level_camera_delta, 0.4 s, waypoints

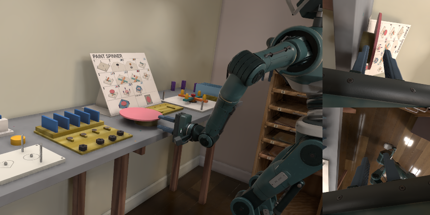R 640 210 1697, 0 100 0, 100 0 -8, 29. L 37 348 1101, -82 0 57, 0 -100 0, 30. Base. Camera 389, 3 25 97, 99 -10 0

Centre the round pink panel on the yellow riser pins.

R500500500 L463502527500500500500 B500500500
